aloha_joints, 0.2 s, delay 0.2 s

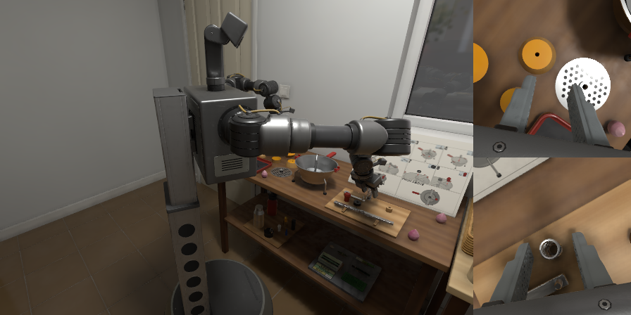R joints 89 23 -115 86 -46 -24 -39, 670 -171 48, 51 8 -86, 15 -99 0, 42. L joints 99 56 -98 124 -67 -6 -63, 498 281 174, 29 -25 -93, -64 -77 0, 34. Torso joints 710. Base. Camera -154 -835 623, 28 87 -41, 95 -32 -2
[1.735, 0.977, -1.712, 2.160, -1.169, -0.103, -1.096, 0.31, 1.559, 0.402, -2.004, 1.505, -0.805, -0.419, -0.675, 0.38, 0.710, 0.000, 0.000, 0.000]

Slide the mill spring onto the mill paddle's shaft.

[1.735, 0.977, -1.712, 2.159, -1.169, -0.103, -1.097, 0.31, 1.544, 0.394, -2.007, 1.477, -0.786, -0.417, -0.694, 0.38, 0.710, 0.000, 0.000, 0.000]
